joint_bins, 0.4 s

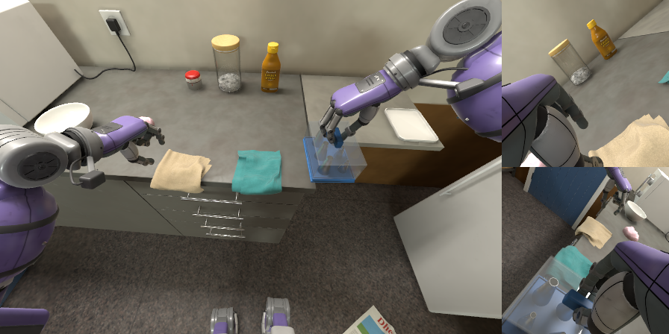R joints 76 56 -42 104 104 -87 -49, 440 -199 1050, 0 0 -100, 0 100 0, 8, tips 16 37 122, 23 60 124, 6 60 124, -10 43 56. L joints 18 42 9 136 48 -70 7, 438 236 1003, 28 -11 -95, -89 34 -30, 25, tips 14 -19 124, 15 -74 125, 7 -44 74, -10 -41 66. Torso joints 471. Base. Head 0 54. Camera 140 -1 1350, 58 0 -81, 0 -100 0

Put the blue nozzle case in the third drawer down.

128 128 128 128 128 128 128 0 128 128 128 128 128 128 128 128 128 128 128 128 128 128 128 128 128 128 128 66 128 128 128 128 128 128 128 128 128 128 128 128 128 100 152 126 128 128
